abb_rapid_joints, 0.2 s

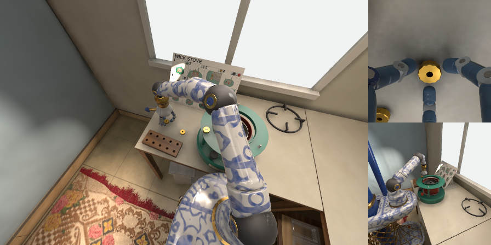R joints -29 58 36 73 -36 60 76, 458 432 821, 0 0 -100, 99 -11 0, 39, tips 0 -27 146, 24 14 147, -24 14 147. Torso joints 500. Base. Camera 35 174 1515, 53 18 -83, 32 -95 -1
MoveAbsJ [-29.0,57.9,35.7,72.5,-36.0,60.0,75.9], vmax, fine, tool0;
g_MoveTo 38.9;
Set_thumb [0.0,-27.2,146.4];
Set_index [23.5,13.5,146.6];
Set_middle [-24.4,13.6,146.8];
Set_torso [500.2];
Set_base [0.0,0.0,0.0];

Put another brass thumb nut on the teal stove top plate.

MoveAbsJ [-29.1,58.2,35.4,72.7,-36.1,59.5,76.0], vmax, fine, tool0;
g_MoveTo 38.7;
Set_thumb [0.0,-27.2,146.2];
Set_index [23.7,13.7,146.7];
Set_middle [-24.9,12.7,146.6];
Set_base [0.0,-0.1,0.0];
